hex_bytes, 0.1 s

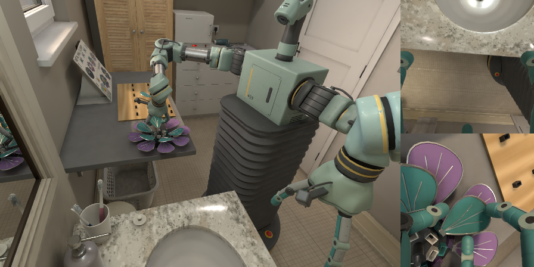R -169 571 898, -18 88 45, 61 -26 75, 55, tips 0 -36 146, 31 18 147, -31 18 147. L 263 369 242, 0 100 0, -79 0 61, 142, tips 0 82 147, 71 -41 147, -71 -41 147. Base. Camera 645, 5 58 81, 100 -9 0

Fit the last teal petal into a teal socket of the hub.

80380979E8008008009C0800800800800800800800800800800800800800800800000800800800800800800800800800800800800
